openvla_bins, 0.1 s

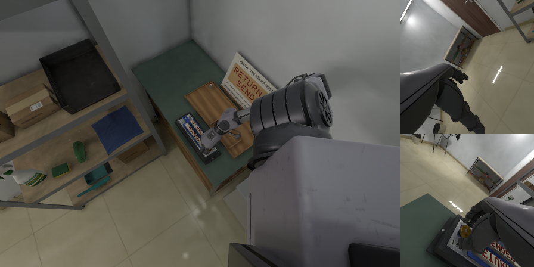R 50 79 943, -4 43 90, -79 54 -29, 33, tips 15 23 124, 23 71 125, 5 71 125, -11 40 66, -27 38 59. L -150 629 615, -3 69 72, 96 -18 22, 96, tips 15 12 123, 26 -105 124, 5 -106 125, -16 -106 122, -40 -102 103. Base. Head -83 66. Camera 1751, 0 -41 -91

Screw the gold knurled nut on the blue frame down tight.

128 128 128 129 120 109 89 128 128 128 128 128 128 128 128 128 128 128 128 128 128 129 128 128 128 128 128 128 255 128 128 128 128 128 128 128 128 128 128 128 128 128 128 128 128 128 128 128 128
